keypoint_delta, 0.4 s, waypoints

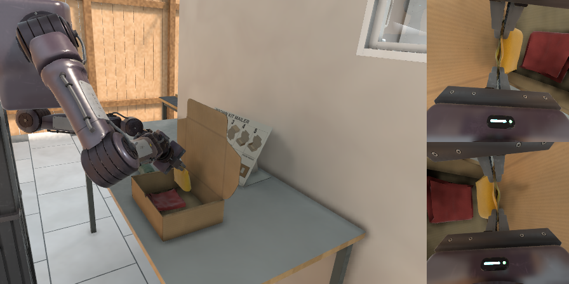R -93 493 1050, 39 65 65, 59 -72 37, 4. L -136 493 1119, 68 69 24, -59 71 -37, 4. Base. Camera 1461, 2 34 94, 100 -6 0

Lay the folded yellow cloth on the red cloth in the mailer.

R505535502502497502497504499 L504534503503498502498504498
